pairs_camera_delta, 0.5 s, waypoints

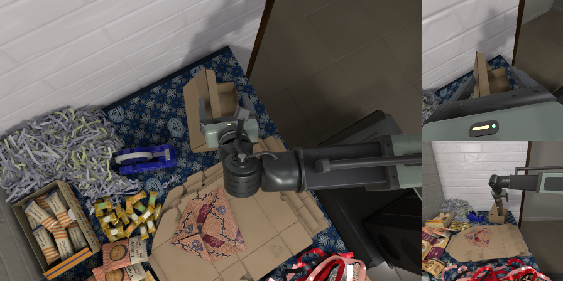R 31 -94 816, -10 -61 79, 99 -13 3, 95. Camera 988, 0 -17 -99

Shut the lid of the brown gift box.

position x=+0 y=+5 z=+28 rotation rx=-0.1 ry=+0.1 rz=+0.0
